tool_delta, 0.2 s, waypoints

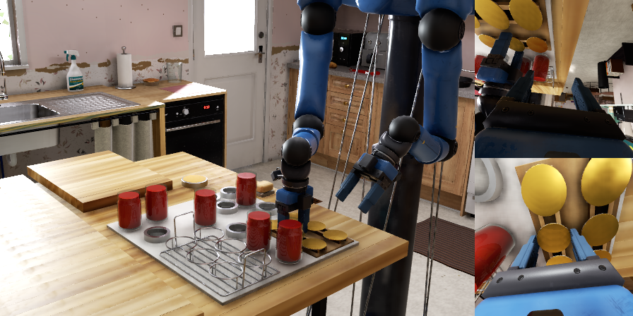R 158 637 1374, 1 100 0, 76 -1 65, 63. L 294 518 1299, -59 73 -33, 49 0 -87, 76. Base. Camera 669, 0 30 95, 100 -1 0

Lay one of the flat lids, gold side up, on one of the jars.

R500500492501500498497 L500500500 B500500500
